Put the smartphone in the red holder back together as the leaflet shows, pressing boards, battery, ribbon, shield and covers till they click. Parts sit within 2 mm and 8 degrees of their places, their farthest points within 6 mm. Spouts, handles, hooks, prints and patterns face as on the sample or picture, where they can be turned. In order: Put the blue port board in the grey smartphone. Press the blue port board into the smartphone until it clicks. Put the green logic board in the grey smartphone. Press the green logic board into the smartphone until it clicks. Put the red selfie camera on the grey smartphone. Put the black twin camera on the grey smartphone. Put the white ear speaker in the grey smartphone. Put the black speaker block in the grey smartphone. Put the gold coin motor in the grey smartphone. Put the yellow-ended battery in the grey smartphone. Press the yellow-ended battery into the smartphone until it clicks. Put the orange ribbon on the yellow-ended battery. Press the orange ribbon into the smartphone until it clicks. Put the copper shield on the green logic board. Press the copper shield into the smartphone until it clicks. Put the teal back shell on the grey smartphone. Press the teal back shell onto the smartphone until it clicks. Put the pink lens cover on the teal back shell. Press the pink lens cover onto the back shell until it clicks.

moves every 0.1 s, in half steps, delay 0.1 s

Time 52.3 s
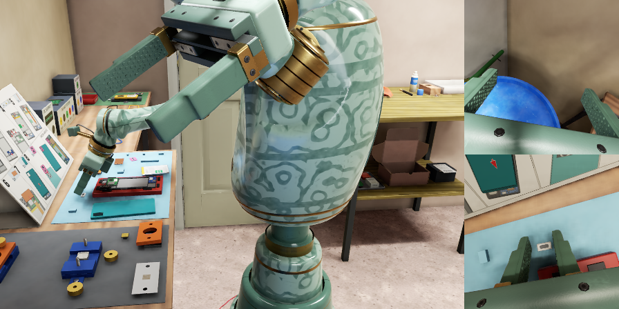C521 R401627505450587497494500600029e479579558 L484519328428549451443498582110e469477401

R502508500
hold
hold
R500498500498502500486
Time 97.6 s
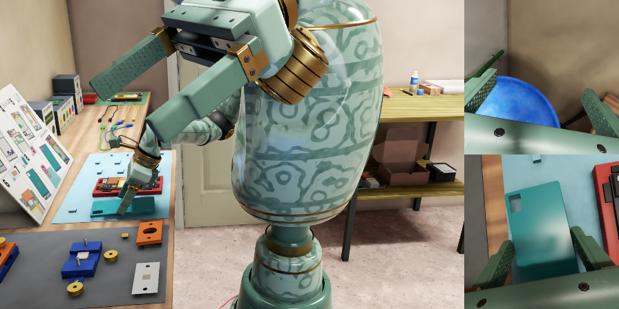C521 R434626485451587490480500598075e496593552 L484519328428549451443498582110e469477401

R491468580500506500500e513494549
R489476597502508500500
R489488597502508500500
R490498590500508500500
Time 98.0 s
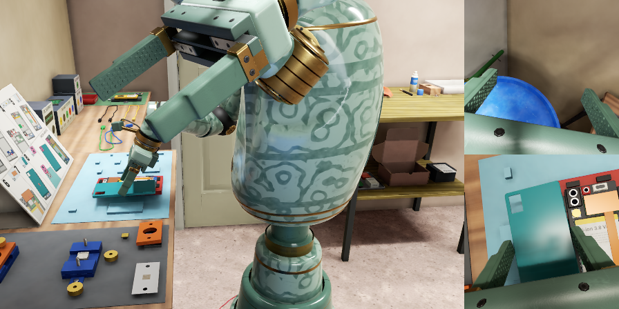C521 R432619503451587492485500599075e500591566 L484519328428549451443498582110e469477401

R493510570500506500500
R497514548500504500500
R498510526
R499504508500502500500
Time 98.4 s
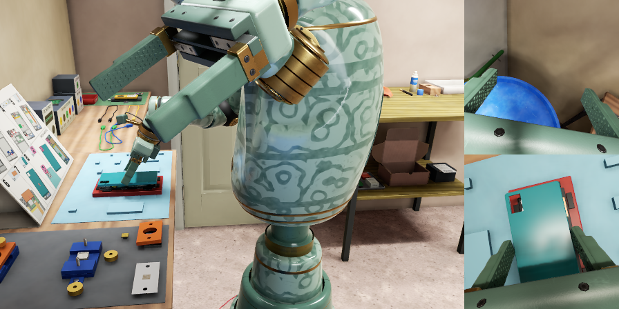C521 R431621516450587494489500599075e503589575 L484519328428549451443498582110e469477401

R500500500
hold
R500500500
R500508500
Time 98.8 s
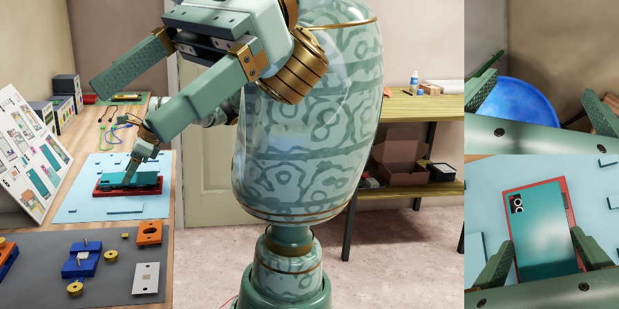C521 R430622516450587494489500599075e503589575 L484519328428549451443498582110e469477401

R502516500
R502512500
R500506500500500500510
R500502500500500500505
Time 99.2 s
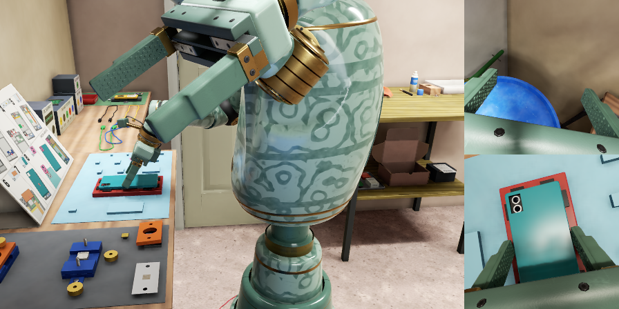C521 R430624516450587494489500599077e503589575 L484519328428549451443498582110e469477401

hold
hold
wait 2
R500488500
R498478500500500500470
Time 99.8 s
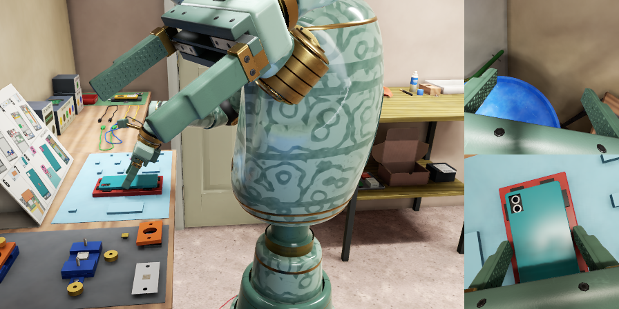C521 R430624516450587494489500599080e503589575 L484519328428549451443498582110e469477401

R496482500
hold
hold
hold
R502508500
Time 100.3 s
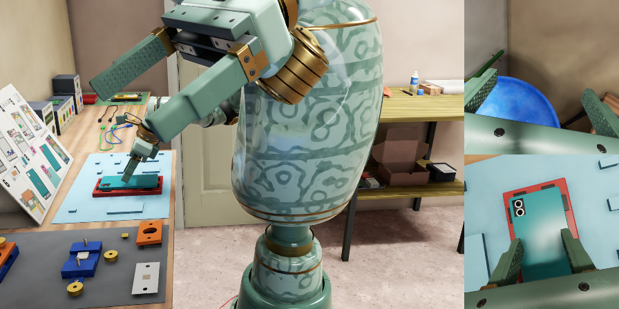C521 R430621516450587494489500599050e502588575 L484519328428549451443498582110e469477401

R502516500
R502522500
R500524500
R500526500
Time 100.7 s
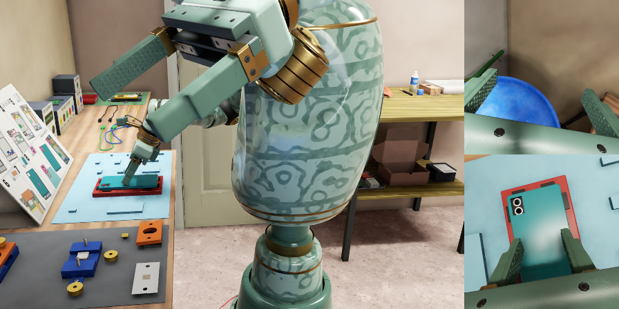C521 R430623516449586494490500599050e503589575 L484518328428549451443498582110e469477401

hold
hold
hold
R500504502e502506494
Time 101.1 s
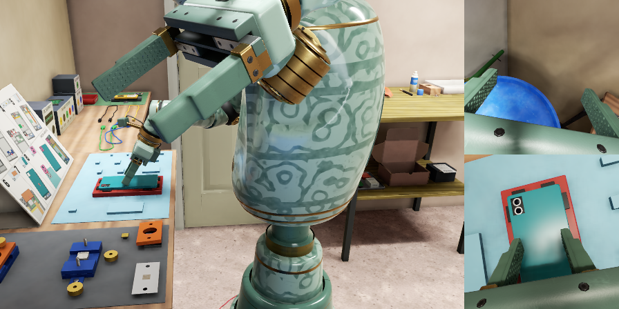C521 R430623516449586495490500599050e503589575 L484519328428549451443498582110e469477401

R500488504500502496500
R496480522500514498500
R493478542500526500500
R492486556500534500500
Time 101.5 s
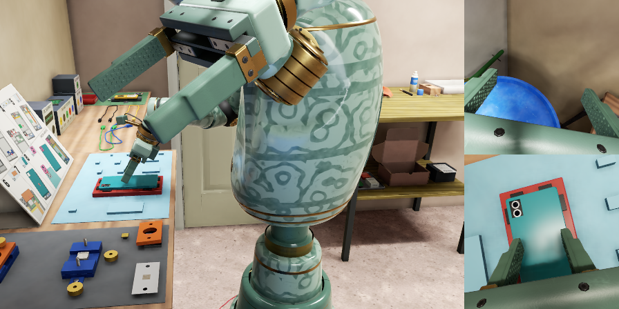C521 R429621518450587497493500600050e503589574 L484519328428550451443498582110e469477401

R490492561500536500500
R488496563500538500500
R488498563502538500500
R490500563502538500500
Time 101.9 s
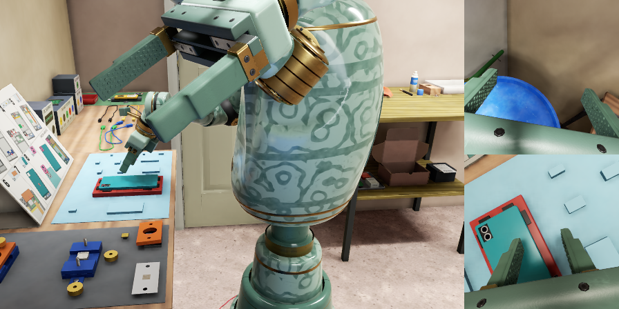C521 R428619530451587509519501598050e504589576 L484519328428549451443498582110e469477401

R492500562500538500500
R492502562500538500500
R492504562500538500479
R492506562502538500500e501508486
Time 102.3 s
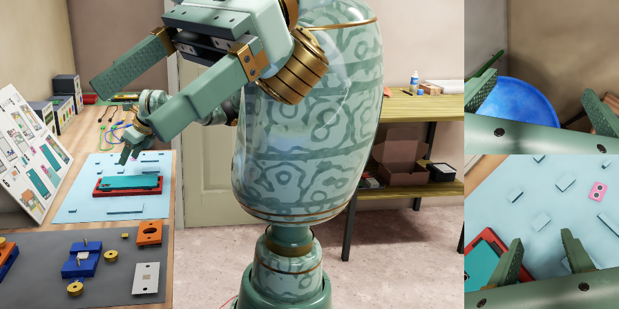C521 R426620544456587522546501589050e505590576 L484519328428549451443498582110e469477401

R492506562502540500500
R492508562502540500500
R490510559500538502500
R492512562500538502500
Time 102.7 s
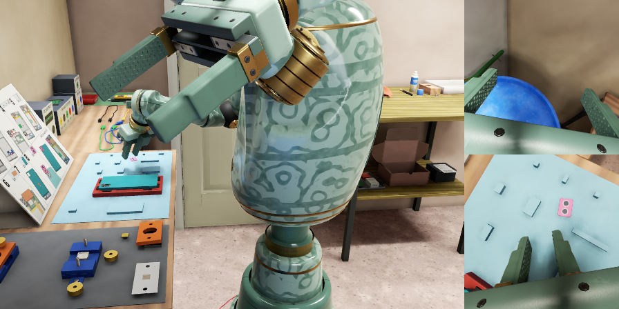C521 R424621557464587534569500572029e505591573 L484519328428549451443498582110e469477401

R494514560500536500500
R494514552500532500500
R495514542502526500500
R496510524502516500500
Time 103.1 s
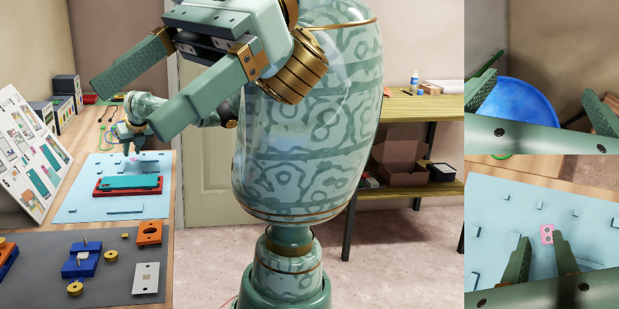C521 R422624569474587542585500552029e503590572 L484519328428549451443498582110e469477401

hold
hold
R502498500
R502502500
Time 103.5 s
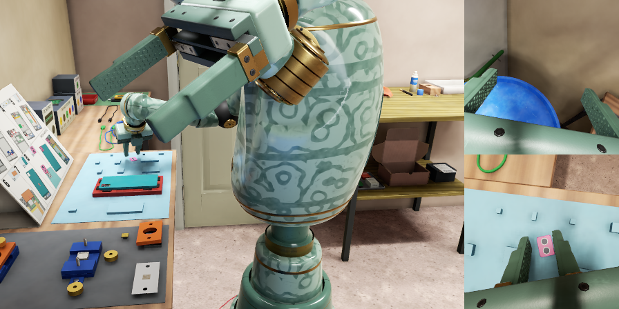C521 R422626572477587545589500546029e502590572 L484519328428549451443498582110e469477401

R502512500
R502522500498498500500
R502518500
R502510498500498500500
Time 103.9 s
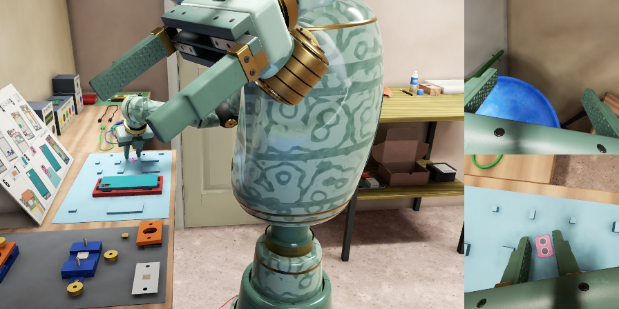C521 R422629572477587544589500546029e503590572 L484519328428549451443498582110e469477401

hold
hold
R500500500500500500487
hold
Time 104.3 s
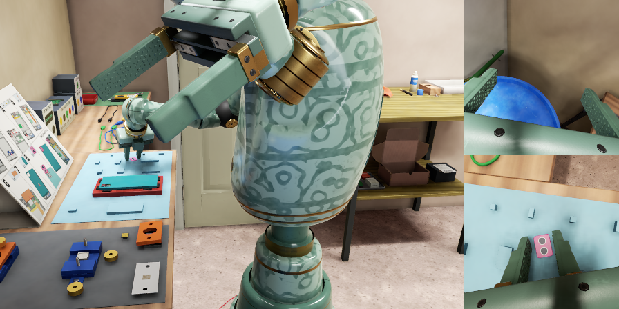C521 R422629572477587544588500547029e503590573 L484519328428549451443498582110e469477401

hold
hold
hold
R500500500500500500493
R500500500500500500504
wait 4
R500492500
R500484496500498500500
R498478476500486500500
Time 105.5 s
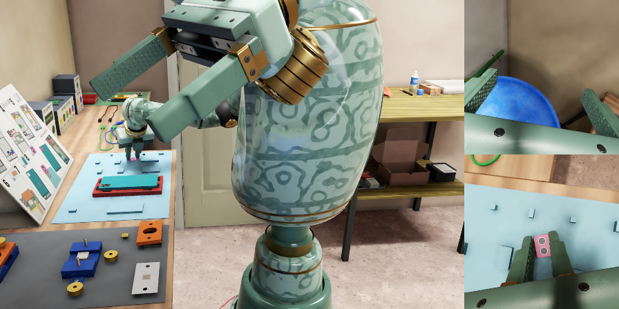C521 R422629572477587544588500547020e503590572 L484519328428549451443498582110e469477401

R495478454500474500500
R494478439500468500500
R493480431500464500500
R493484429500462500500
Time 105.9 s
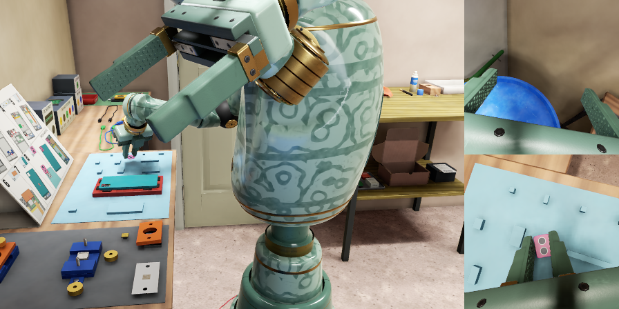C521 R421624562469587539578500563020e502590572 L484519328428549451443498582110e469477401

R493488429500462500500
R493490431498462500500
R495490431498462500500
R495490429498462500500
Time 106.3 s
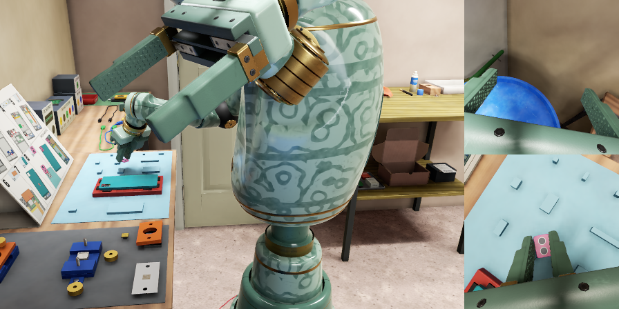C521 R419621547459587529557500582020e500590571 L484519328428549451443498582110e469477401

R493492429500462500500
R493494429500462500500
R495494429500462500500
R495496429498462500500
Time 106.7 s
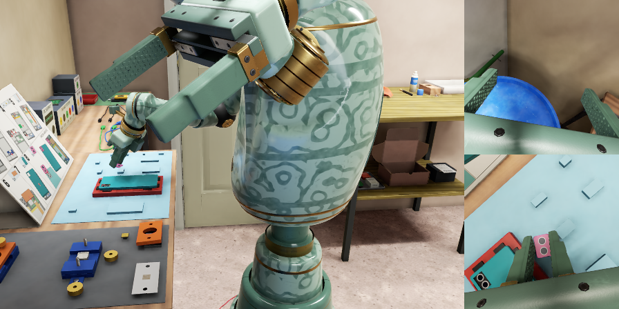C521 R418620534453587518536500593020e497589570 L484519328428549451443498582110e469477401

R495498431498462500500
R495502429498462500500
R497502430500462500500
R498506440500468500500
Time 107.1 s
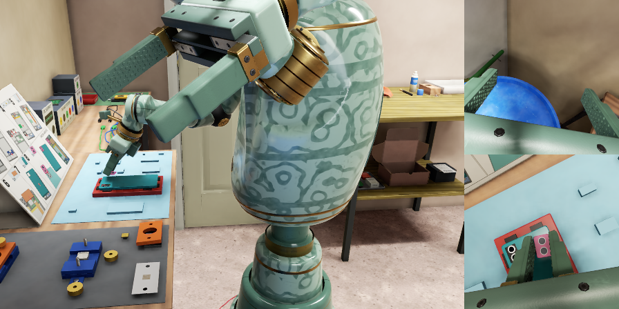C521 R416620519450587504509500600020e493587567 L484519328428549451443498582110e469477401

R497506452498474500500
R498504472498484502500
hold
R502500500500500500500
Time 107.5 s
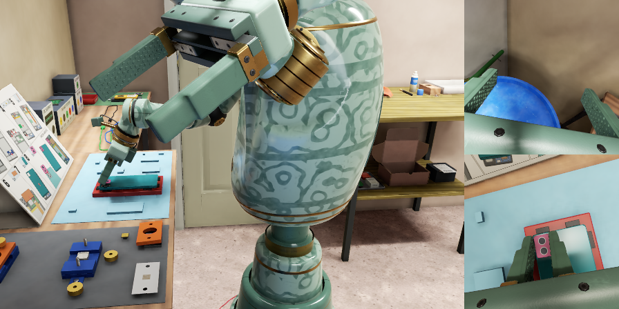C521 R416621508450587495489500599020e491586565 L484519328428549451443498582110e469477401

hold
hold
R500506502
R500512502
